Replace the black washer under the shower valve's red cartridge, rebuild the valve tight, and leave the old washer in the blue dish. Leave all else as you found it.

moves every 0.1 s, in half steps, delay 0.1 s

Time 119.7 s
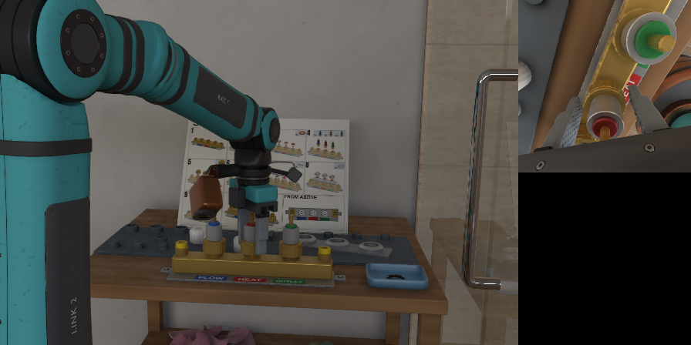C511 R497592535500600500550501414058

R499496498500500500474
hold
hold
R499498498
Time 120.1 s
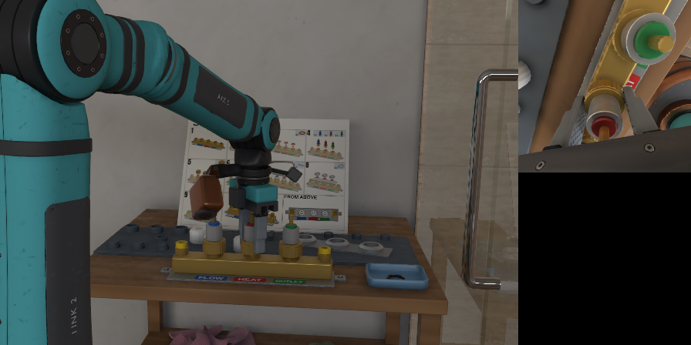C511 R497592535500600500551500414045

R499498498500504500500
R499498498500532500500
R499498498500564500500
R499498498500598500500
R499498498500616500500
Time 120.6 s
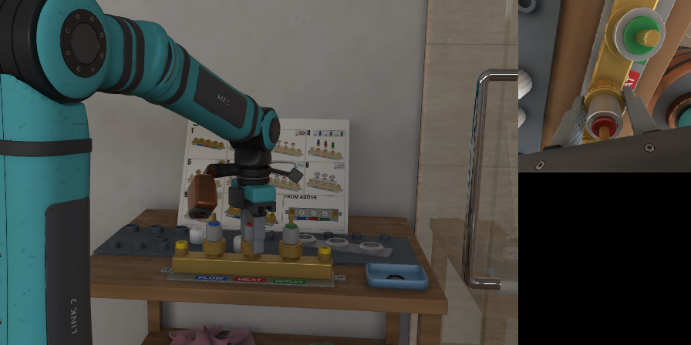C511 R497592535500600500535500406045

R499498498499628498500
R499498498499630498500
R499498498500630500500
R499498498500630500500
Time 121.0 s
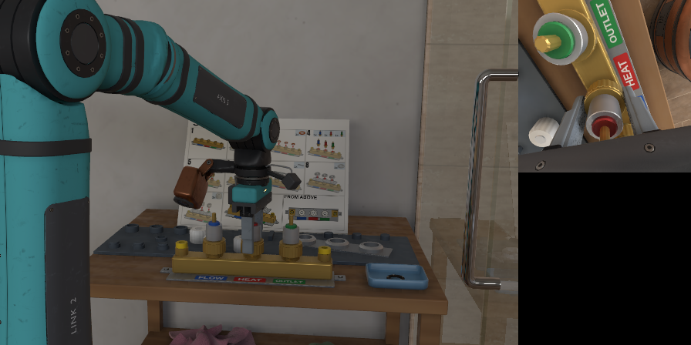C511 R497592535500600500461500408045

R499498498500630500500
R499498498500632500500
R499498498500632500500
R499498498500630500500
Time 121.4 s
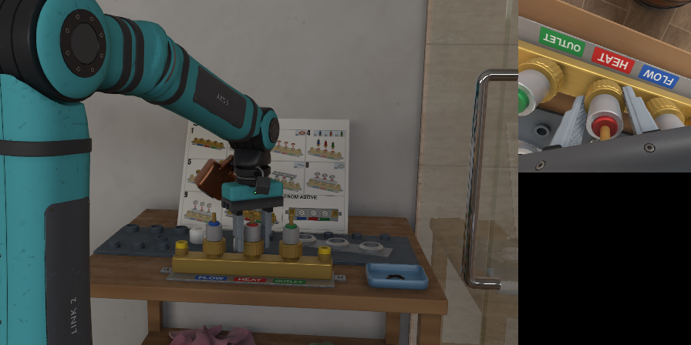C511 R497592535500600500406500465045

R499498498500630500500
R499498498500630500500
R499498498500632500500
R499498498500630500500
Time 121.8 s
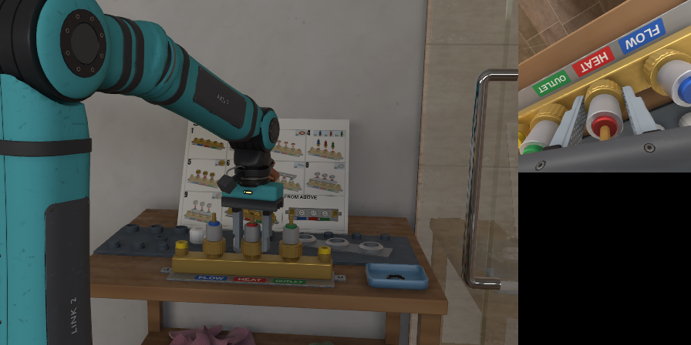C511 R497592535500600500410500544045

R499498498500630500500
R499498498500630500500
R499498498500632500500
R499498498500632500500
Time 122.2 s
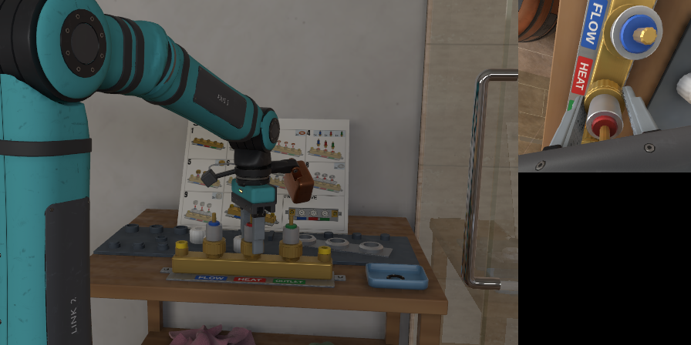C511 R497592535500600500471500596045

R499498498500630500500
R499498498500630500500
R499498498498630501500
R499498498498630501500
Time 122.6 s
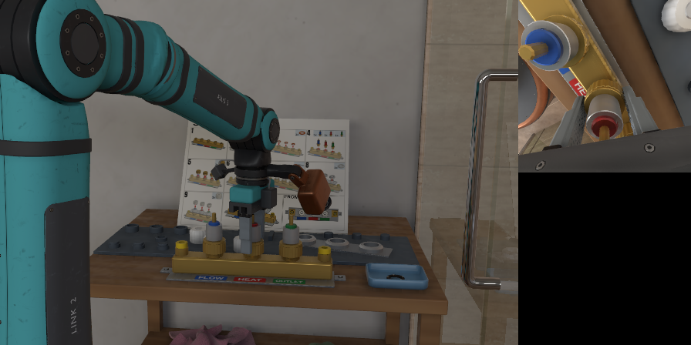C511 R497592535500600500550500587045

R499498498498628501500
R499498498498594501500
R499498498500550500500
hold
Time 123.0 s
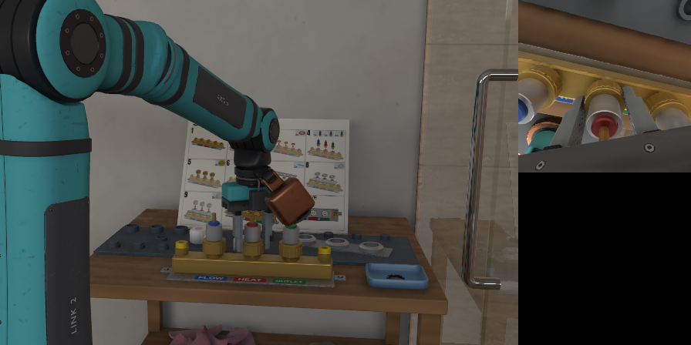C511 R497592535500600500594500534045

hold
hold
R499498498500500500512
hold
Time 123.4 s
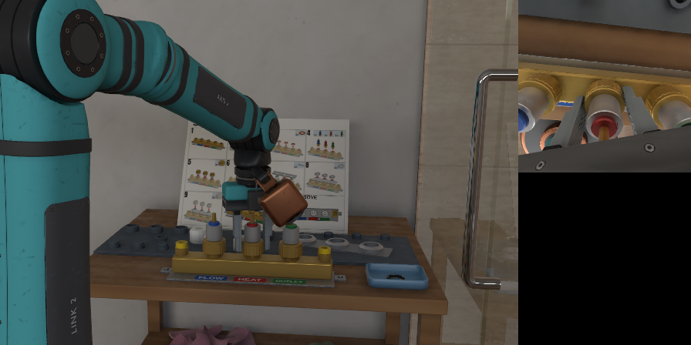C511 R497592535500600500598500522045

hold
hold
R499496498500488500500
R499496498500458500500
R499496498500422500500
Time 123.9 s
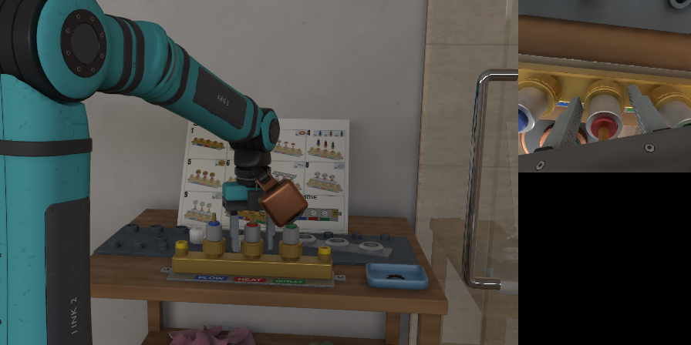C511 R497592535500600500597500523057

R498498497500392500500
R498498497500378500500
R498498497500372500500
R499498498500370500500
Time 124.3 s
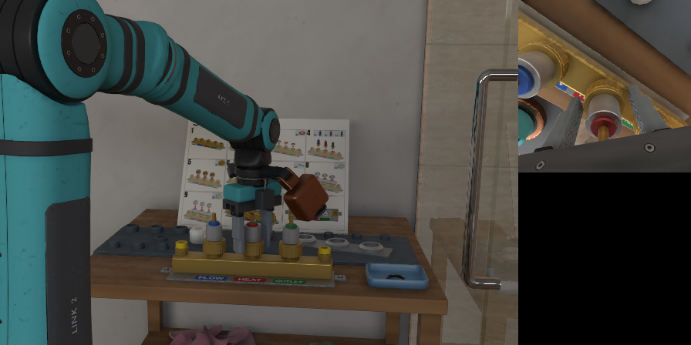C511 R497592535500600500568500573057

R499498498502368499500
R499496498503368501500
R498496497503370501500
R499496498500370500500
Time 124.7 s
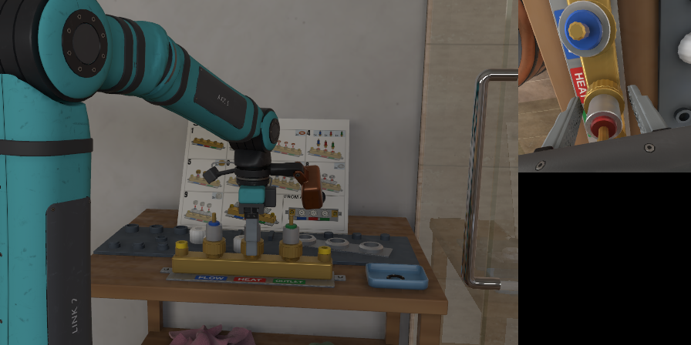C511 R497592535500600500493500600057

R499498498500370500500
R499498498500370500500
R499498498501370502500
R499498498501370502500
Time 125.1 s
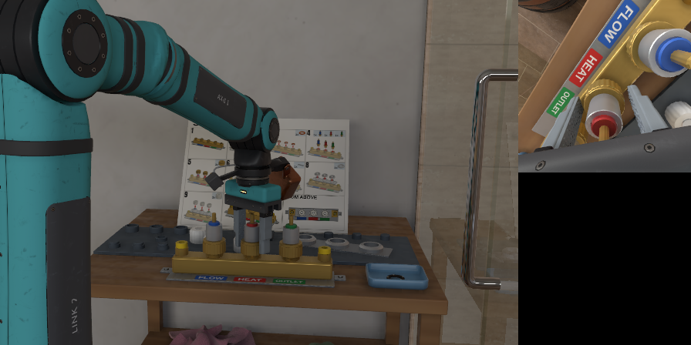C511 R497592535500600499423501564057

R499498498501370502500
R499498498501370502500
R499496498503370501500
R499496498500370500500
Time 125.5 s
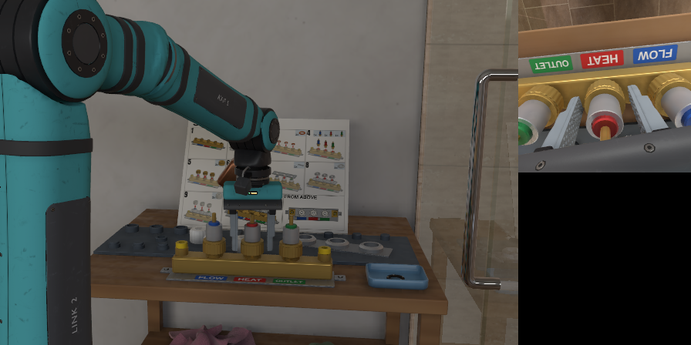C511 R497592535500600500401500488057

R498496497500370500500
R499498498500368500500
R499498498501368502500
R499498498500370500500
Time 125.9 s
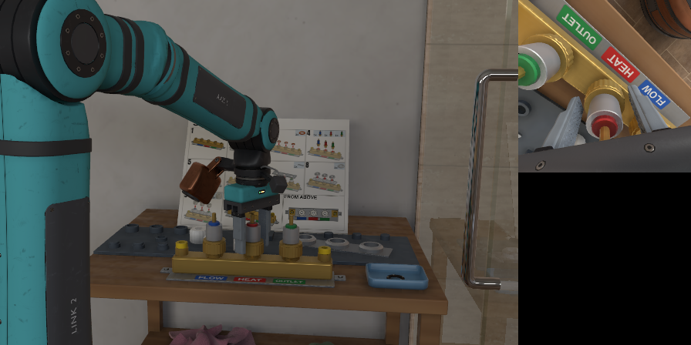C511 R497592535500600500441500419057

R499498498500370500500
R497498499500370500500
R499498498500382500500
R499496498500424500500
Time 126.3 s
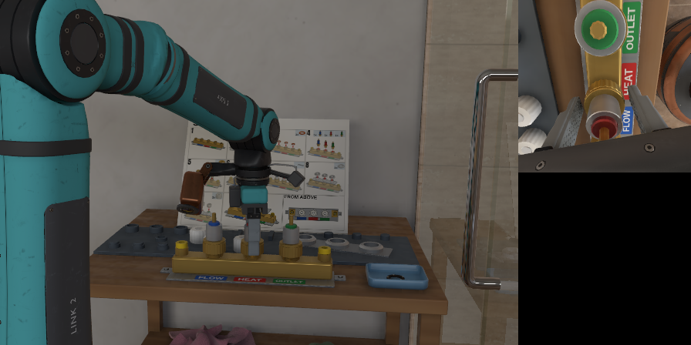C511 R497592535500600501519501402057

hold
hold
R499498498499500498500
hold
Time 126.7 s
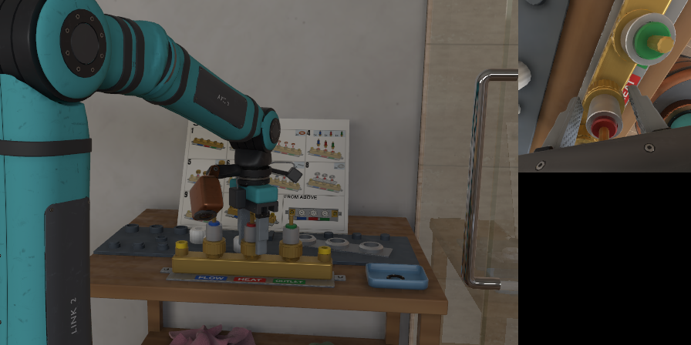C511 R497592535500600500550501414057

hold
R498498497500500500474
hold
hold
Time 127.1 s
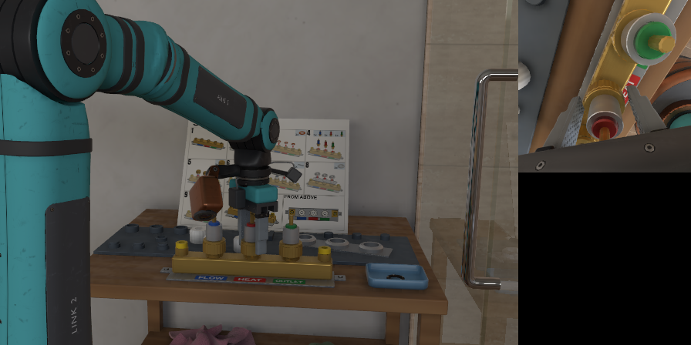C511 R497592535500600500550500414044

hold
R499498498500510500500
R499498498500536500500
R499498498500570500500
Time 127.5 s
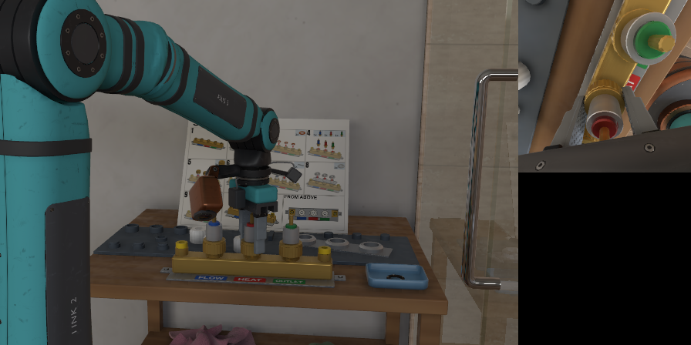C511 R497592535500600500549500413044

R499498498500598500500
R499498498500616500500
R499498498500624500500
R499498498500626500500
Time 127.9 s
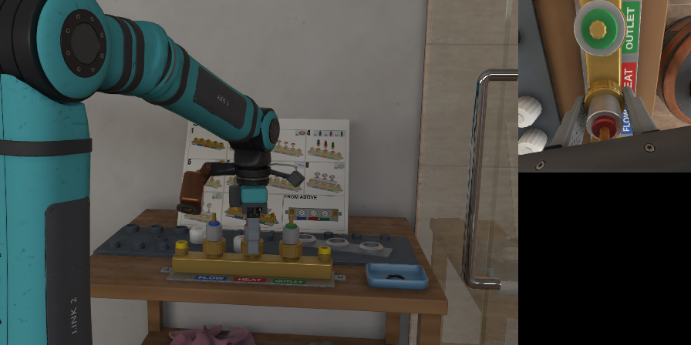C511 R497592535500600500498500400044

R499498498500626500500
R499498498500626500500
R499498498500628500500
R499498498500628500500
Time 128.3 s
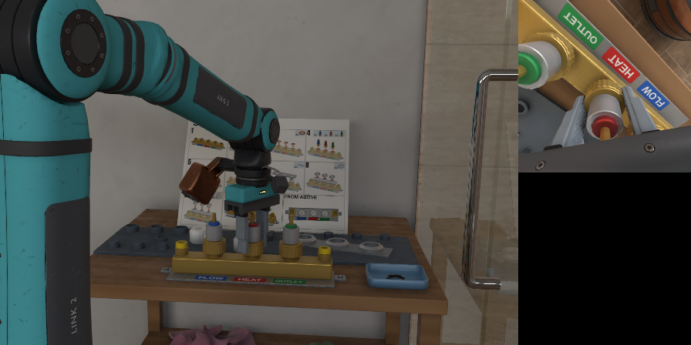C511 R497592535500600500428500431044

R499498498500628500500
R499498498500626500500
R499498498500626500500
R499498498500626500500
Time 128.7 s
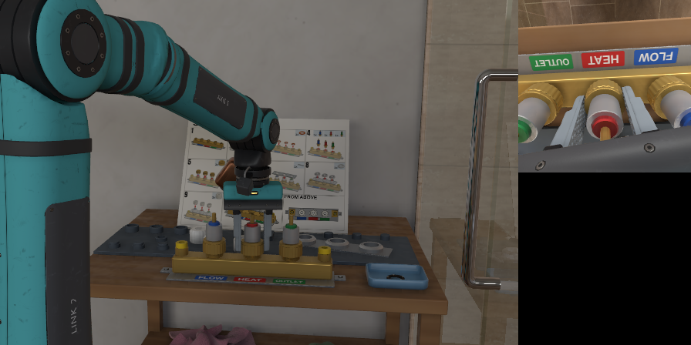C511 R497592535500600500400500503044

R499498498500626500500
R499498498500626500500
R499498498500626500500
R499498498500620500500
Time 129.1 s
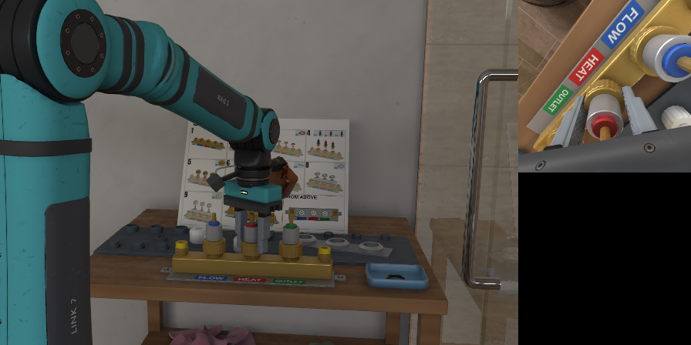C511 R497592535500600500432500573044

R499498498500596500500
R499498498500570500500
R499498498500554500500
R499498498500550500500
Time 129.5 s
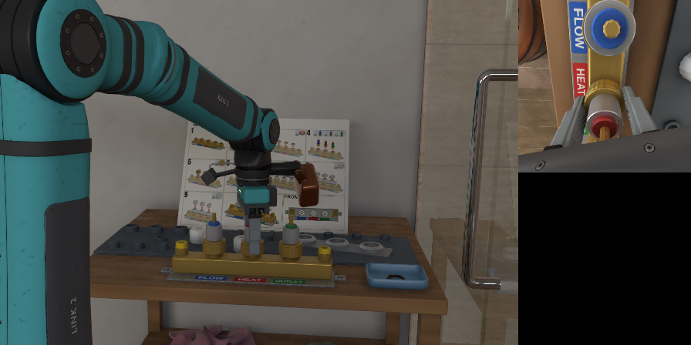C511 R497592535500600500488500599044

R499498498500552500500
R499496498500552500500
R499496498500552500500
R499496498500550500500
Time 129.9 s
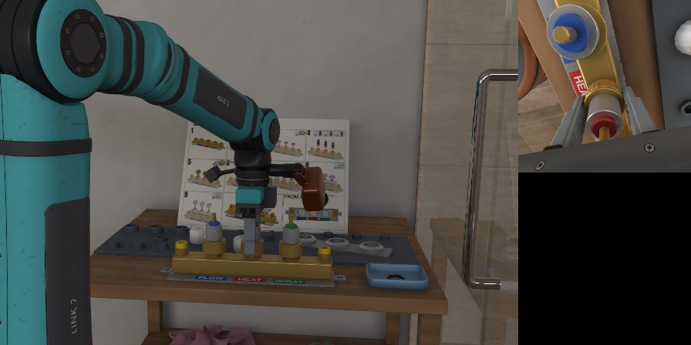C511 R497592535500600500519500598044

R499496498500540500500
R499498498500494500500
hold
hold
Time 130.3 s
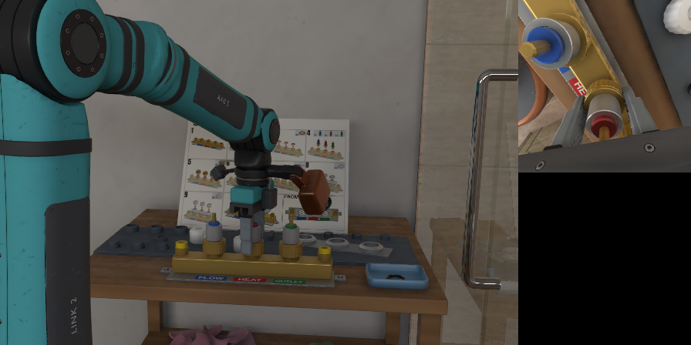C511 R497592535500600500538500593044

hold
hold
R499498498500492500525
hold
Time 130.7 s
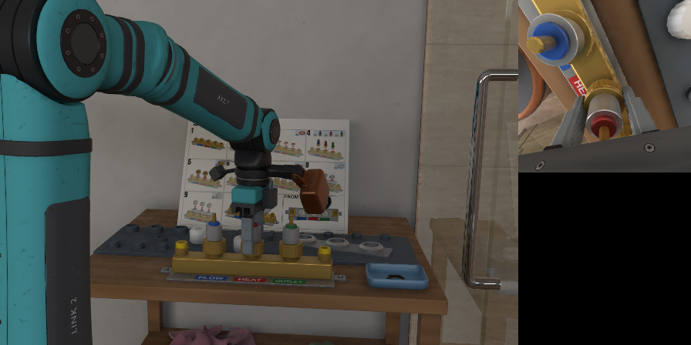C511 R497592535500600500533500595043

hold
hold
R498496497
R498490497
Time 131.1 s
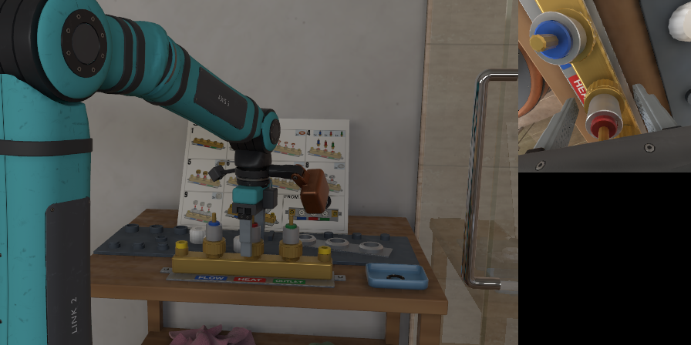C511 R497593535500600500530500595069

R499480498
R499462498
R499444498
R501420502
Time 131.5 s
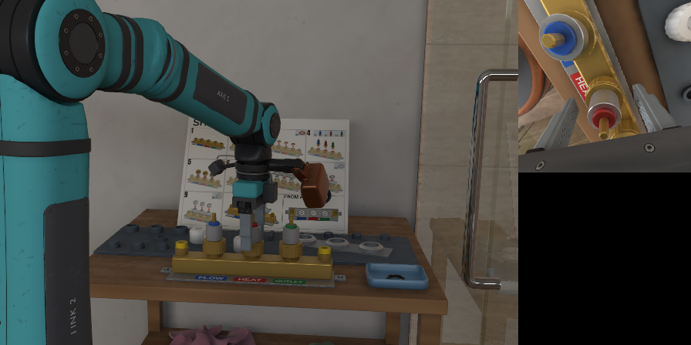C511 R497589535500600500529500596069

R509406506
R530414526500502500500
R557436545
R585468572
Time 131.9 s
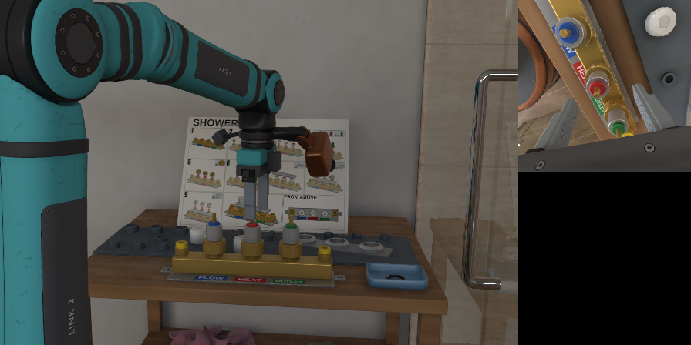C511 R500573538500600500530500595069

R608492588500502500500
R617514596
R620526597
R619538595501502497500
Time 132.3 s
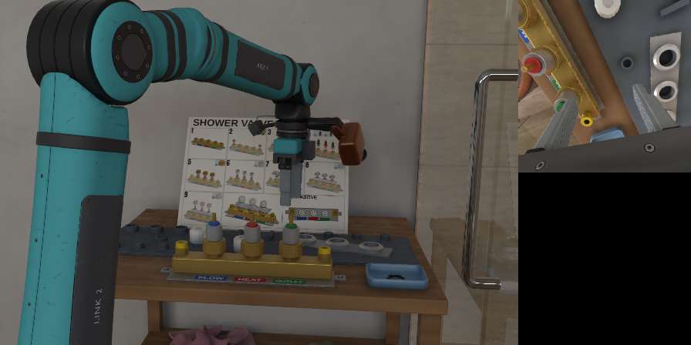C511 R519573554499600500531500595069

R613548592501504497500
R598564580
R578574564
R551568539
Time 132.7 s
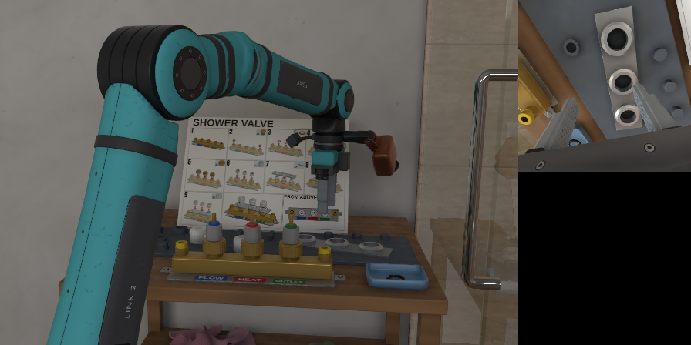C511 R538582570500600500533500595069

R527552521
R508528505
R500510500
hold
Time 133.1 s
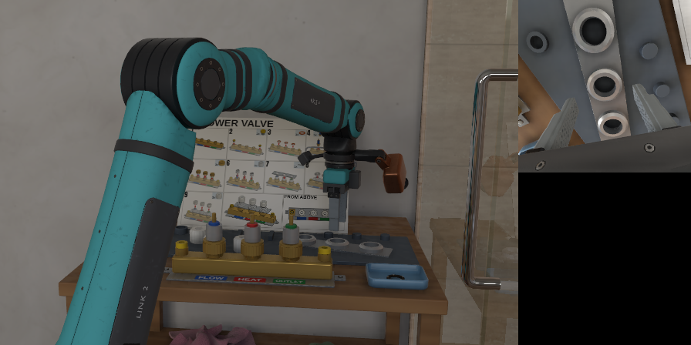C511 R543591574500600500533500595069

hold
R499514498500504500500
R499532498500508500500
R499550498
R497552499
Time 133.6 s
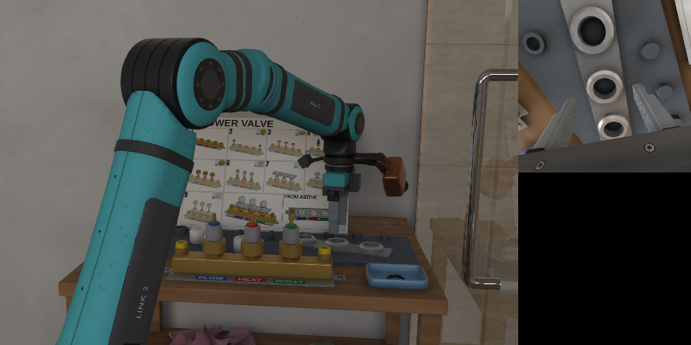C511 R543594574500600500535500594069

R496542498
R499528498
R498514497
hold
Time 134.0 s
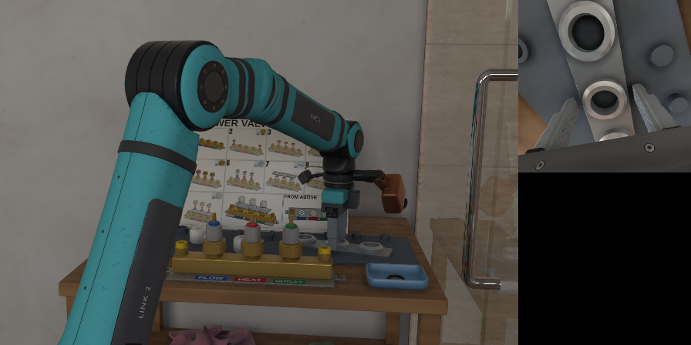C511 R543602574500600500536500593069

hold
R499496498
hold
R499496498500500500476
hold
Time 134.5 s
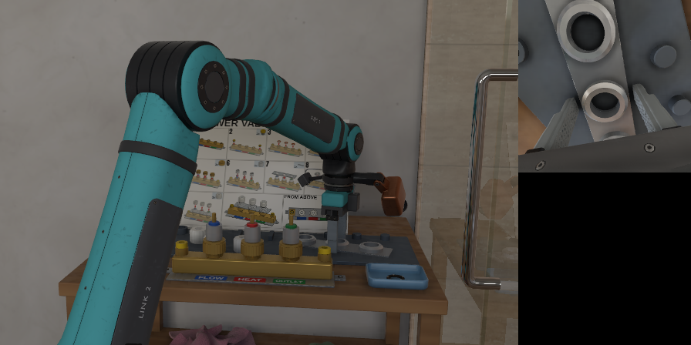C511 R543603574500600500536500593069

hold
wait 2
R499490498
R496482498
R489468490
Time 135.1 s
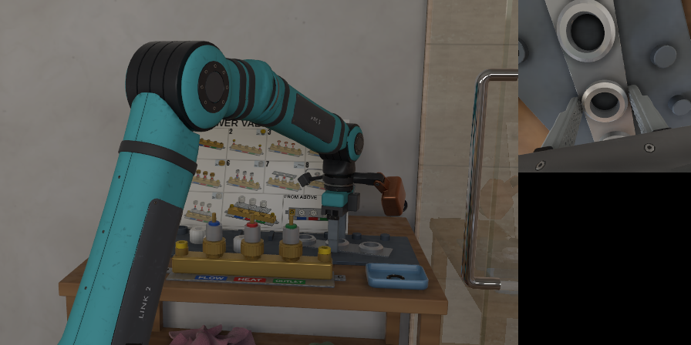C511 R543603574500600500536500593057

R478458481
R465448470500498500500
R454446461501496502500
R446444456501492502500
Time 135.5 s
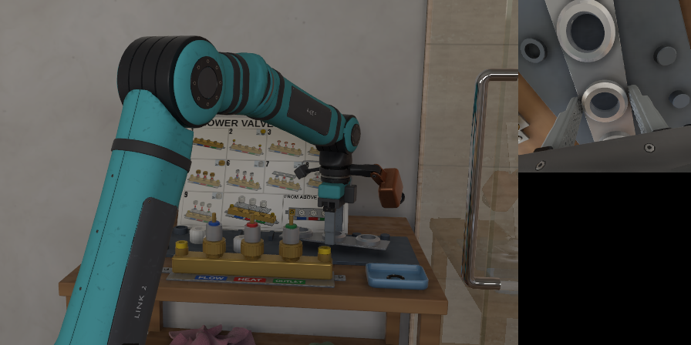C511 R540597571500600500536500593057

R444448453500490500500
R445450454500490500500
R444452453500490500500
R442452454500490500500
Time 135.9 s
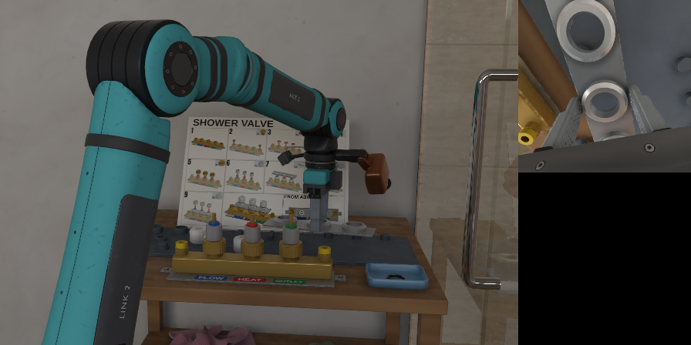C511 R531589564500600500531500595057

R442452454500488500500
R442452454500488500500
R444454453500488500500
R442454454500490500500
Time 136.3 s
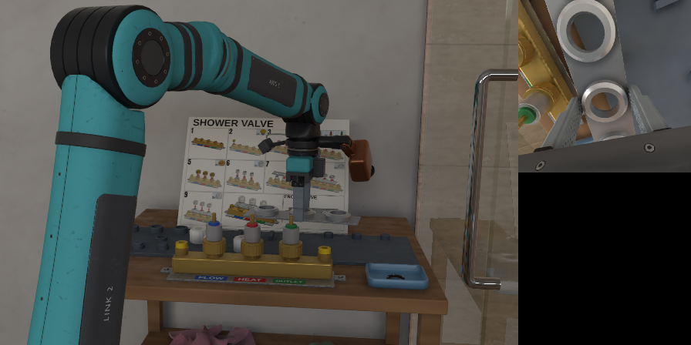C511 R521581555500600500524500597057

R441456452500490500500
R441458452498490501500
R442460449500490500500
R439468449500490500500
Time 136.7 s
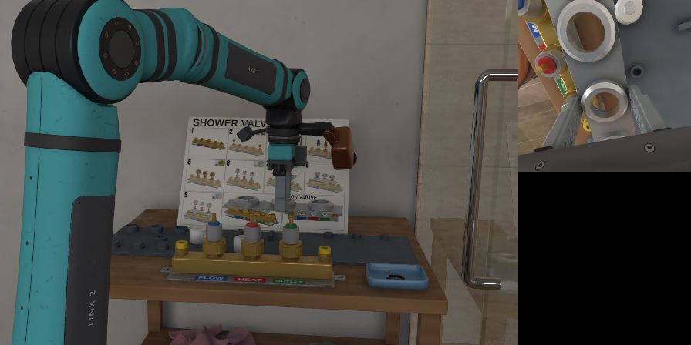C511 R511573547500600500518500598057

R437476450500490500500
R445494454
R456512464500496500500
R471530476
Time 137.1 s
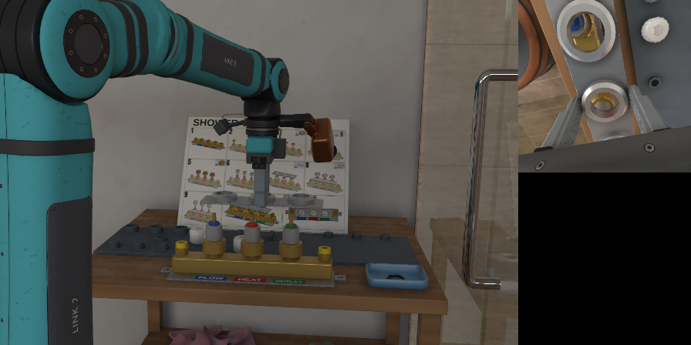C511 R500570538500600500512500599057

R481540486501498502500
R493536493
R498524497
R501510497
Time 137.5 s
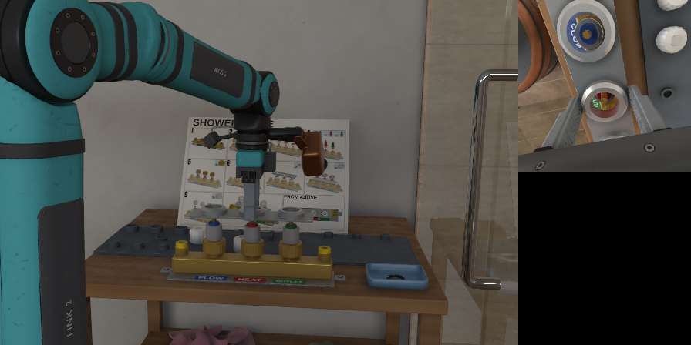C511 R496576535500600500511500599057

hold
hold
hold
R498500497506500498500
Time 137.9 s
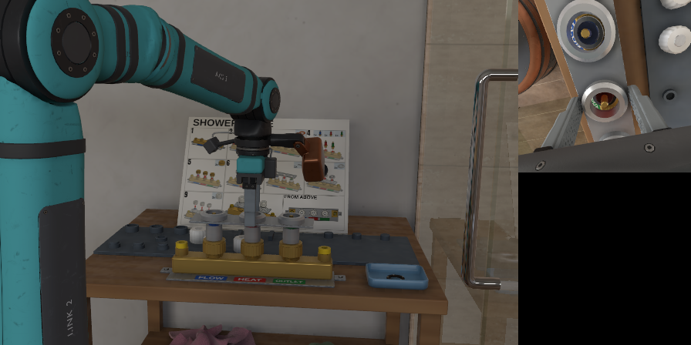C511 R497578535500600500511500599057

R498504497512498497500
R497506495515498498500
R498504497512498497500
R500502500506500498500
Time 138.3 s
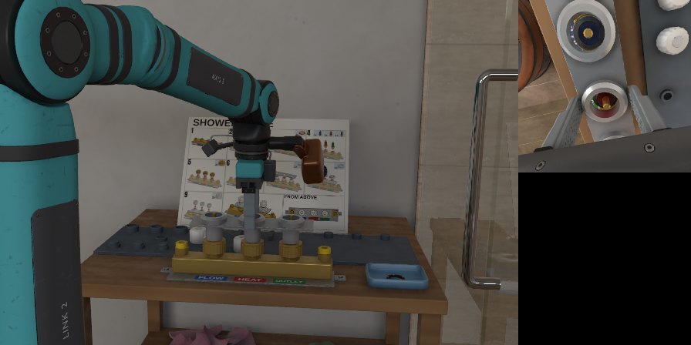C511 R497579535501600507510493599057

R499500503
R498500501496500500500
R497500499491500501500
R499500498487500501500
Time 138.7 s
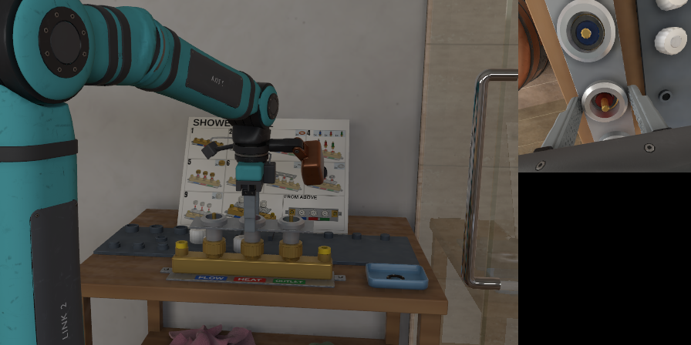C511 R497580535501600507510493599057

R499500498487500501500
hold
hold
hold
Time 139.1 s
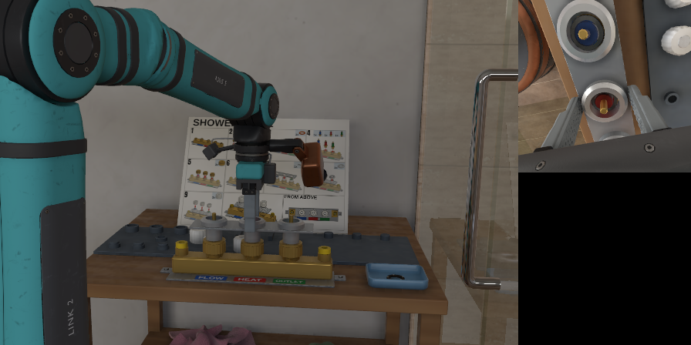C511 R497581535500600500510500600057

R498498497500500500500
R499500498
R499504498
R499506498
R498512497
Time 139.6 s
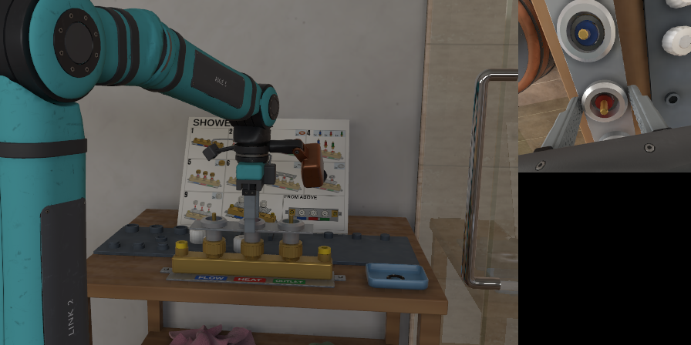C511 R497581535500600500510500600057

R498516497
R498520497
R499520498
R499516498
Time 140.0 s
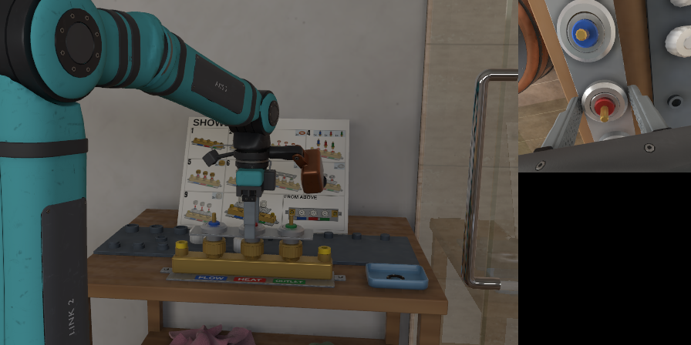C511 R497585535500600500510500600057

R499510498
hold
hold
hold
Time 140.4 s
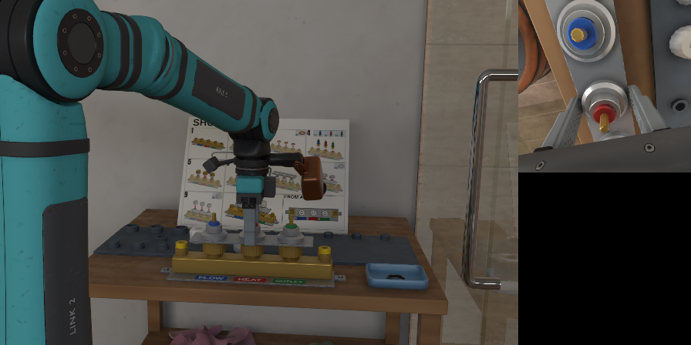C511 R497588535500600500510500600057

R499498498500500500511
hold
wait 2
R499494498
R499488498
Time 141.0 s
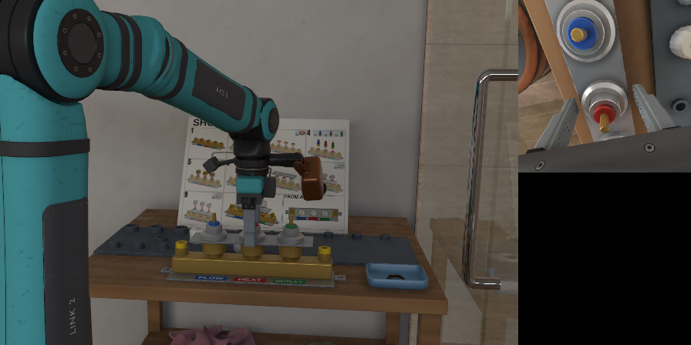C511 R497588535500600500510500600068

R499476498
R499462498
R495444503
R489430509
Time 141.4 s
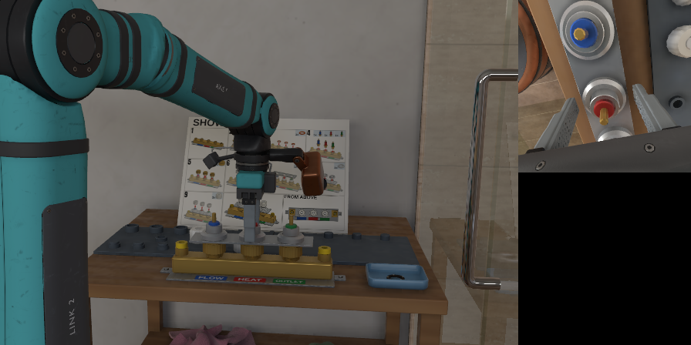C511 R497584535500600500510500600068

R481428526
R468440544
R456468565
R445496585
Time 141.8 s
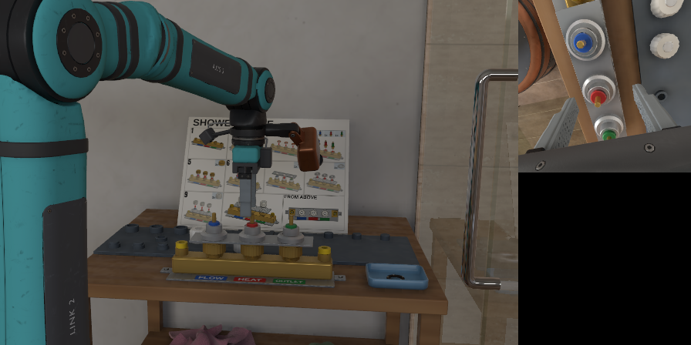C511 R494573539500600500510500600068

R437524599
R432544606
R430556610501502502500
R428562611
